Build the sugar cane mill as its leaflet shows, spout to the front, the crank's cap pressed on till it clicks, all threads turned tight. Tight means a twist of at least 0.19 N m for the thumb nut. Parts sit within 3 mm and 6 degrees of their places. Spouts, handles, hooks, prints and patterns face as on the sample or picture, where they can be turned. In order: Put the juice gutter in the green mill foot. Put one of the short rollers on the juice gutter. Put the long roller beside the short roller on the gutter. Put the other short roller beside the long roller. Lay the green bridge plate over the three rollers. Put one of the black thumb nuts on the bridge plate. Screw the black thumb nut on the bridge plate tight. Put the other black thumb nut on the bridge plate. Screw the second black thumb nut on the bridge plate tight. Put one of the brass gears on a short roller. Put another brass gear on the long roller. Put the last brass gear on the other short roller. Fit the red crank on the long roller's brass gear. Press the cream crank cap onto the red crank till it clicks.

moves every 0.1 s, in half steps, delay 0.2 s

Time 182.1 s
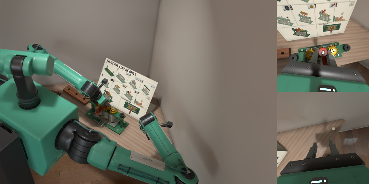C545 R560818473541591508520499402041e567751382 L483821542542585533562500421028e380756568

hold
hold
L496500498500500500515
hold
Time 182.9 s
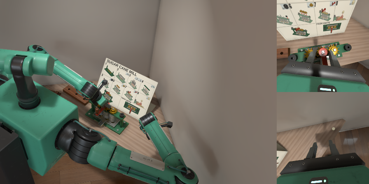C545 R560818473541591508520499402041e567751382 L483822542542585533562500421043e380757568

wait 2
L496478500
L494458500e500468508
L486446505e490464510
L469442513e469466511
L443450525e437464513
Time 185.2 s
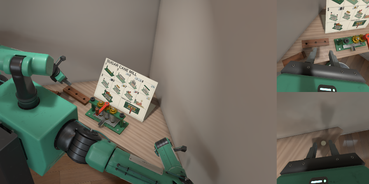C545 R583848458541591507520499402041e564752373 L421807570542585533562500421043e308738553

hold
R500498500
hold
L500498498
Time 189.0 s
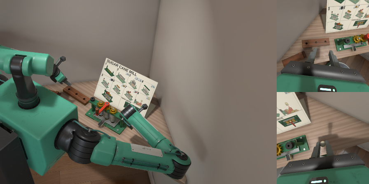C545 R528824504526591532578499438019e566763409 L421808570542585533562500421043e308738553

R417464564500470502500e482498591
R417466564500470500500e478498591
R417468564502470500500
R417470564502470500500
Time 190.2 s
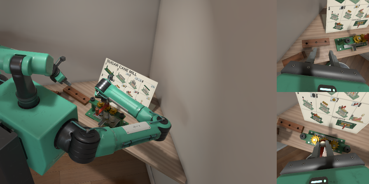C545 R482814541505591541599500488019e550766457 L421808570542585533562500421043e308739553

hold
hold
hold
R502498494
R504498494
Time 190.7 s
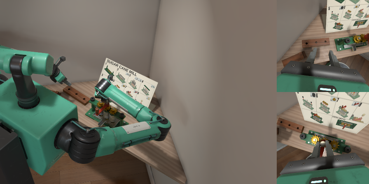C545 R482814541505591541599500488019e550766457 L421808570542585533562500421043e308738553

hold
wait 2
R500500498
R502504498
R502508498
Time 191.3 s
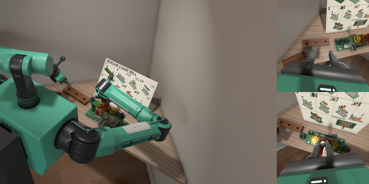C545 R483814541505591541599500488019e550766457 L421808570542585533562500421043e308738553

R502508498
R500508498
R500508498
R500508498
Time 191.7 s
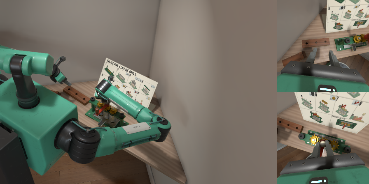C545 R483816541505591541599500488019e550766457 L421808570542585533562500421043e308738553

R500508498
R500506496
hold
hold
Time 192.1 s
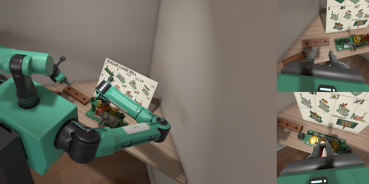C545 R483818541505591541599500488019e549767457 L421808570542585533562500421043e308738553

hold
R502508496
R502514496
R502520496
R502524496
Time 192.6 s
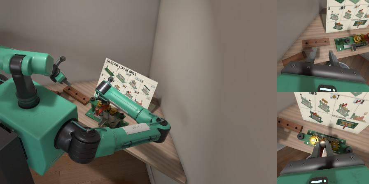C545 R483818541505591542599500488019e549768456 L421808570542585533562500421043e308738553

hold
hold
R502528496
R502532496
R502534496
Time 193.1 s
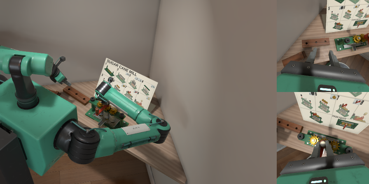C545 R483818541505590543599500488019e549768456 L421808570542585533562500421043e308738553

R502536496
hold
R502538496494498502500
hold
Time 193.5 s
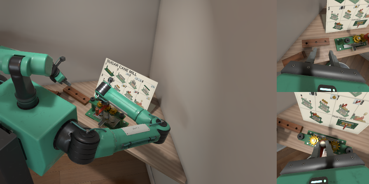C545 R483818541505590544599500488019e549768456 L421808569542585533562500421043e308738553

hold
R502528496
R502518496
R502508496
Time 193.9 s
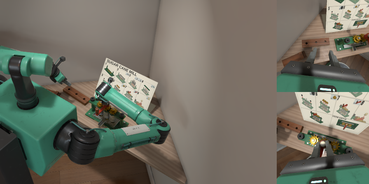C545 R483818541504590544599500489019e550768456 L421808570542585533562500421043e308738554

R502500496
hold
R500498496
hold
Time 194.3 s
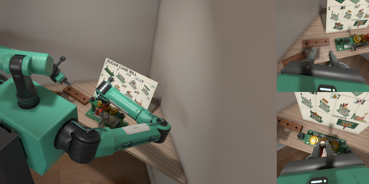C545 R483818541504591542599500489019e550768456 L421808570542585532562500421043e308739553

hold
R500498496500502500515
R500496496
hold
hold
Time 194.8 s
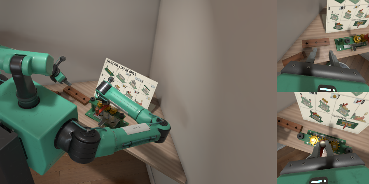C545 R483818541504591542599500489026e549768456 L421808570542585533562500421043e308738553

hold
hold
hold
R500480496
R502458492
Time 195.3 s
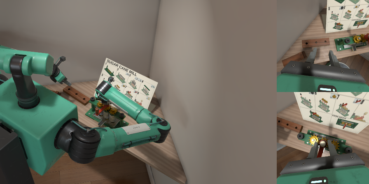C545 R483818541505591541599500488034e549768456 L421808570542585533562500421043e308738553

R515440477
R526430459
R537434442e540460456
R543442430
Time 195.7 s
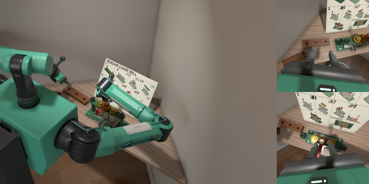C545 R485808538505591542599500488034e552764455 L421808570542585532562500421043e308738553

R546450426
R548458426
R545474428
R539488438
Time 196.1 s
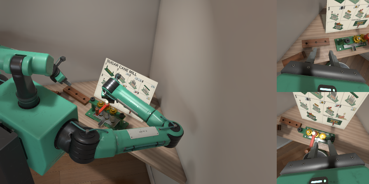C545 R495795523504591542599500488034e561756443 L421808570542585533562500421043e308738553

R524506459
R513518481
R504514492
hold
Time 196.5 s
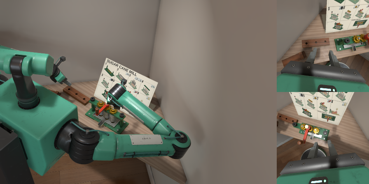C545 R502794512504591542599501488034e566754427 L421808570542585533562500421043e308738553

R498500498
hold
hold
hold
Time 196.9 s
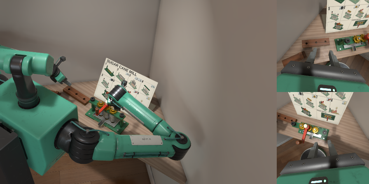C545 R502796512504591541599500488034e567755426 L421808570542585533562500421043e308738553

hold
R498500498
hold
hold
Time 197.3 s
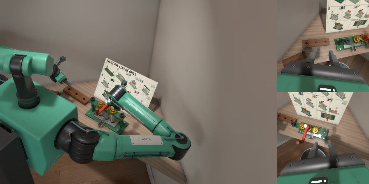C545 R502796512504591541599500488034e567755426 L421808570542585533562500421043e308738553

hold
hold
hold
hold
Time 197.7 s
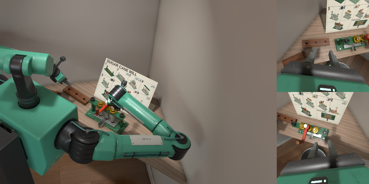C545 R502796512504591541599500488034e566755426 L421808570542585533562500421043e308738553

done
